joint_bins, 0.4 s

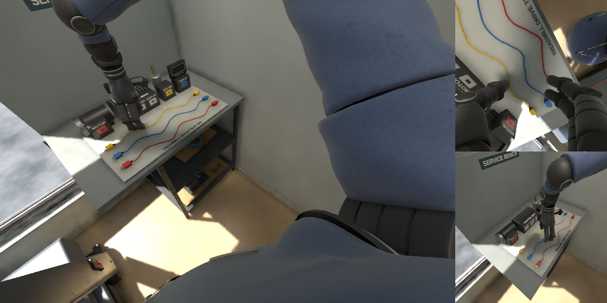R joints 121 7 -122 99 -57 27 10, 740 89 131, -1 1 -100, -99 17 1, 69, tips 0 -53 177, 15 39 178, -15 39 178. Torso joints 589. Base. Camera 126 -31 598, 57 -23 -79, -38 -92 0

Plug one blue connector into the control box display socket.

127 99 124 115 144 136 60 68 128 140 128 128 122 128 128 122 128 127 128 128 128
